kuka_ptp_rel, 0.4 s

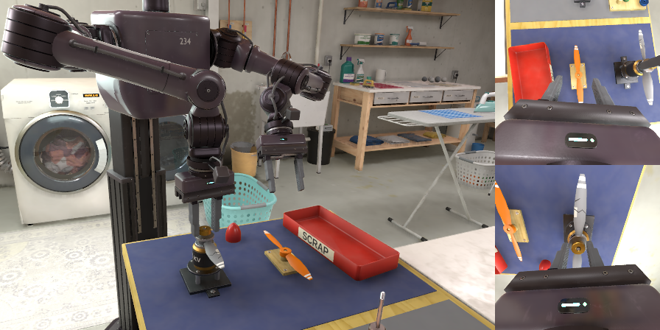R joints 97 36 -110 100 -73 3 166, 476 -154 986, 0 0 -100, -21 -98 0, 35. L joints 65 41 -70 114 -71 -36 -62, 510 54 1036, 48 -27 -84, -49 -87 0, 58. Torso joints 825. Camera 1066 -602 1366, -69 66 -31, 68 73 3

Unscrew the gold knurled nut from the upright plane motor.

R: PTP_REL {A1 -12.21, A2 1.48, A3 14.74, A4 -3.00, A5 -8.92, A6 -7.63, A7 6.42}
L: PTP_REL {A1 -1.24, A2 0.07, A3 -0.23, A4 -0.47, A5 1.47, A6 -0.83, A7 -1.50}
SET_torso({t1 8.3})
